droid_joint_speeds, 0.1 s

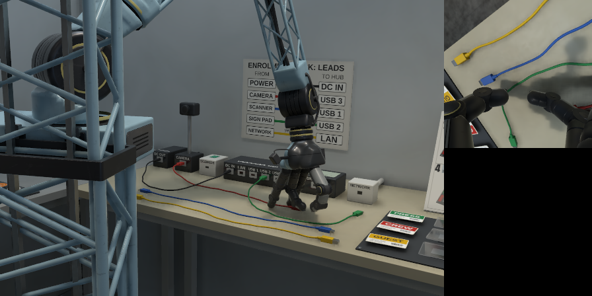R joints 44 43 -4 119 -30 22 -59, 389 -453 34, -18 -15 -97, 75 62 -24, 28, tips 0 -27 158, 30 125 157, 0 24 160, -30 121 160. Torso joints 547. Camera -802 -481 419, 96 21 -19, 21 -98 2

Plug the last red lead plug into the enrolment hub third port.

[0.09, -0.15, 0.12, -0.03, 0.23, 0.20, 0.07, 0.82, 0.000, 0.000, 0.000, 0.000, 0.000, 0.000, 0.000, 0.000, 0.000, 0.000, 0.000, 0.000, 0.000]
